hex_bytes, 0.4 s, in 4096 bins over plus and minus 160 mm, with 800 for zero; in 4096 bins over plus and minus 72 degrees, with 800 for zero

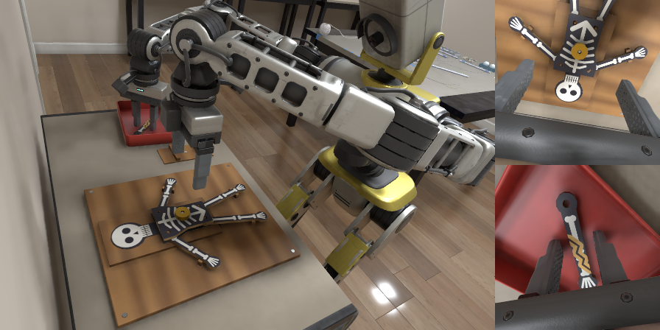R -191 475 759, 0 100 0, -98 0 22, 34. L -39 340 440, 0 100 0, 49 0 -87, 89. Base. Camera 483, 11 59 80, 98 -18 0

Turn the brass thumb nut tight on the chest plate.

7FF7FF6F4800800800B158008008008008008002FC800800800
